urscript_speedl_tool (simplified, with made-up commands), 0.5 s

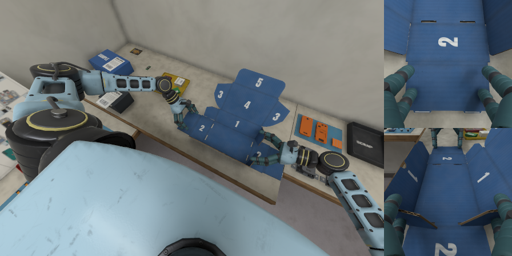R 288 535 182, -77 47 42, 48 -1 88, 112, tips 19 -69 129, 19 69 129, -19 71 128, -19 -70 129. L -15 574 345, 50 82 -27, -48 0 -88, 90, tips 19 53 131, 19 -53 131, -19 -53 131, -19 53 131. Base. Head 29 63. Camera 600, 0 89 46, 100 0 0

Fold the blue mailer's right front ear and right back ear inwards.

right: speedl(in_tool([0.000, -0.002, 0.001, 0.00, 0.00, 0.00]), a=5)
right: rq_move(0)
right: set_thumb([0.000, -0.005, -0.002])
right: set_index([0.000, 0.011, -0.004])
right: set_middle([0.000, 0.006, -0.002])
right: set_ring([0.000, -0.012, -0.005])
left: speedl(in_tool([0.000, 0.000, 0.000, 0.00, 0.00, 0.00]), a=5)
left: rq_move(49)
left: set_thumb([0.000, 0.000, 0.000])
left: set_index([0.000, 0.000, 0.000])
left: set_middle([0.000, 0.000, 0.000])
left: set_ring([0.000, 0.000, 0.000])
set_base([0.000, 0.000, 0.000])
set_head([0.00, 0.00])
